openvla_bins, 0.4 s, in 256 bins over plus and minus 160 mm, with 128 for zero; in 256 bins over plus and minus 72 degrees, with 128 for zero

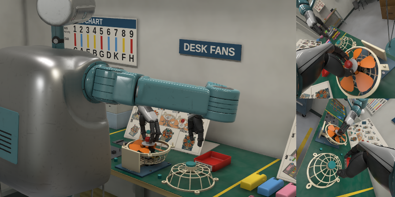R 171 150 1574, 0 97 23, -32 -22 92, 31, tips 15 15 124, 15 79 126, 6 44 74. L 2 159 1760, -2 97 23, -64 -19 75, 35, tips 15 -22 125, 24 -72 126, 7 -72 126. Base. Camera 1478, 1 -97 -23

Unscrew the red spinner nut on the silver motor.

128 128 128 128 128 128 82 128 128 128 128 128 128 128 128 128 128 128 127 127 187 142 92 128 128 128 128 128 128 128 128 128 128 128 128
